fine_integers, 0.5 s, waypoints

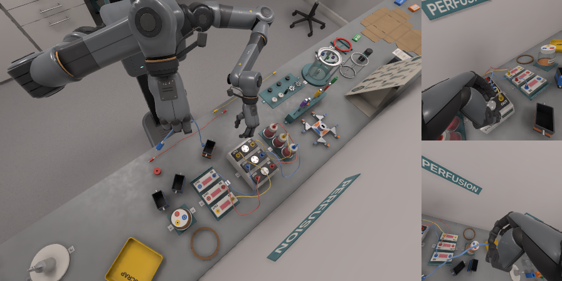R 581 -77 1339, 1 0 -100, 96 -26 1, 0, tips 17 36 108, 24 49 109, 6 44 65, -13 42 58. L 541 197 987, 0 -30 -95, -100 0 0, 32, tips 16 -23 123, 26 -71 125, 6 -71 124, -13 -40 66. Base. Camera 809 -144 1780, -33 23 -92, 47 88 6
58094,-7715,133917,24933,19009,113,0,1730,3636,10783,2409,4913,10930,560,4402,6500,-1346,4207,5797,54140,19652,98674,20567,-20510,3155,3215,1623,-2260,12309,2575,-7134,12456,560,-7115,12422,-1313,-4040,6637,0,0,0

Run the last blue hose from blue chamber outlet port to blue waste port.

57830,-7680,134075,24845,19080,148,0,1813,4001,10601,2415,4528,10646,560,4403,6491,-1325,4135,5854,53978,19729,98824,20510,-20466,3241,3168,1634,-2267,12311,2550,-7208,12461,560,-7128,12425,-1334,-4046,6573,0,0,0
